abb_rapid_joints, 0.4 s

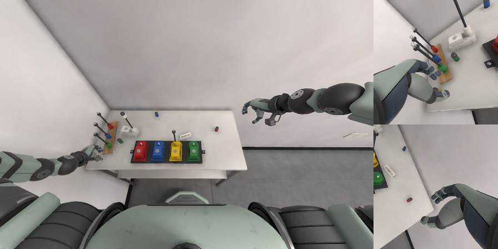R joints 168 48 6 126 23 -7 -53, 450 -270 1131, 0 0 -100, 91 42 0, 43, tips 13 11 104, 20 67 106, 6 67 105, -8 34 55. L joints 142 57 -36 118 -20 26 -43, 360 459 915, 5 -12 -99, -91 -42 0, 37, tips 13 -15 104, 20 -63 105, 5 -65 105, -8 -34 56. Torso joints 835. Base. Head 0 56. Camera 124 1 1556, 56 0 -83, 0 -100 0
T_ROB_R: MoveAbsJ [168.3,47.9,5.8,126.1,23.4,-7.2,-53.4], vmax, fine, tool0;
T_ROB_R: g_MoveTo 43.4;
T_ROB_R: Set_thumb [12.9,11.0,104.3];
T_ROB_R: Set_index [20.0,67.2,105.6];
T_ROB_R: Set_middle [5.6,66.9,105.1];
T_ROB_R: Set_ring [-8.1,33.5,55.5];
T_ROB_L: MoveAbsJ [142.1,56.5,-35.7,118.4,-20.0,26.3,-42.8], vmax, fine, tool0;
T_ROB_L: g_MoveTo 36.7;
T_ROB_L: Set_thumb [12.8,-14.8,104.3];
T_ROB_L: Set_index [19.8,-63.5,105.2];
T_ROB_L: Set_middle [4.9,-64.7,104.7];
T_ROB_L: Set_ring [-8.4,-33.8,55.8];
Set_torso [834.6];
Set_base [0.0,0.0,0.0];
Set_head [-0.1,56.0];

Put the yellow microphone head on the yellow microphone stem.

T_ROB_R: MoveAbsJ [168.6,48.0,5.7,126.1,23.5,-7.3,-53.4], vmax, fine, tool0;
T_ROB_R: g_MoveTo 43.7;
T_ROB_R: Set_thumb [13.1,10.9,104.2];
T_ROB_R: Set_index [20.1,67.4,105.6];
T_ROB_R: Set_middle [5.5,66.9,105.1];
T_ROB_R: Set_ring [-8.1,33.5,55.6];
T_ROB_L: MoveAbsJ [128.6,60.6,-17.9,103.6,0.2,28.9,-27.1], vmax, fine, tool0;
T_ROB_L: g_MoveTo 37.3;
T_ROB_L: Set_thumb [12.9,-14.3,104.3];
T_ROB_L: Set_index [19.8,-64.6,105.4];
T_ROB_L: Set_middle [4.9,-64.9,104.7];
T_ROB_L: Set_ring [-7.6,-33.8,55.3];
